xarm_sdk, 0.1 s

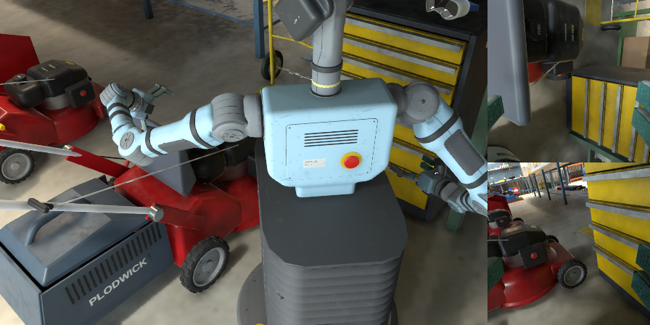R 300 -335 548, 92 38 -12, 35 -91 -21, 120. L 482 452 700, 59 -47 -66, 47 -46 75, 120. Camera -877 181 1550, 78 1 -63, -4 -100 -6
right.set_servo_cartesian([300.4, -334.7, 548.2, -120.6, -76.1, -37.6])
right.set_gripper_position(850)
left.set_servo_cartesian([482.2, 452.4, 700.4, 131.1, -3.3, 49.0])
left.set_gripper_position(850)

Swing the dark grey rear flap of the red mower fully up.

right.set_servo_cartesian([300.4, -334.6, 548.2, -120.7, -76.1, -37.6])
left.set_servo_cartesian([467.7, 467.6, 736.3, 131.0, -3.1, 48.8])
